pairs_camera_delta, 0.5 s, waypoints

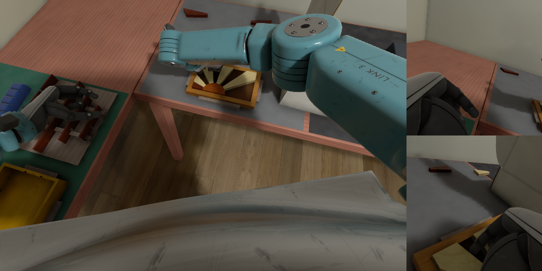R 19 -221 661, -5 8 100, 98 -19 7, 25, tips 16 18 124, 15 73 126, 7 44 67. L -276 -78 493, 77 -1 63, 32 86 -39, 25, tips 15 -18 125, 15 -74 125, 7 -44 74. Base. Head -9 66. Camera 538, 0 -41 -91

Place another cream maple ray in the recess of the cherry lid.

R: position x=-1 y=-13 z=-31 rotation rx=-0.2 ry=+0.0 rz=-0.1 grip=-3 thumb thumb_x=-1 thumb_y=+3 thumb_z=+1 index index_x=+0 index_y=-3 index_z=+0 middle middle_x=-1 middle_y=+0 middle_z=+7 | L: position x=+0 y=+0 z=+0 rotation rx=+0.1 ry=+0.1 rz=-0.1 grip=-1 thumb thumb_x=+0 thumb_y=+0 thumb_z=+0 index index_x=+0 index_y=+0 index_z=+0 middle middle_x=+0 middle_y=+0 middle_z=-1 | base forward=+0 left=-1 turn_left=+0.0
